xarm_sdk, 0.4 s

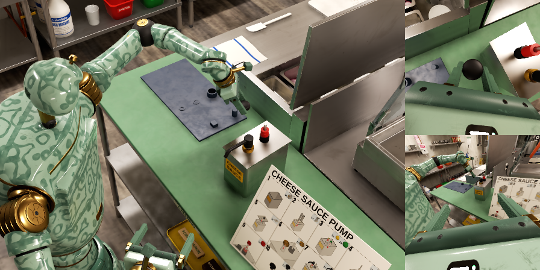R 436 -249 351, 17 97 -19, 98 -16 11, 110. L 560 393 197, 48 6 -88, 10 -100 -1, 42. Base. Camera 641 -960 1450, -11 69 -72, 99 15 -1
right.set_servo_cartesian([436.2, -248.5, 351.0, 151.0, -77.4, 109.4])
right.set_gripper_position(850)
left.set_servo_cartesian([559.8, 393.0, 197.5, -179.2, -28.7, 5.2])
left.set_gripper_position(322)
base.move(0.0, 0.0, 0.0)

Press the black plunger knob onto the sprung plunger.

right.set_servo_cartesian([436.3, -248.7, 351.0, 150.9, -77.4, 109.5])
left.set_servo_cartesian([590.0, 317.8, 245.6, -179.5, -28.9, -2.1])
left.set_gripper_position(245)
base.move(-0.1, -0.1, 0.0)
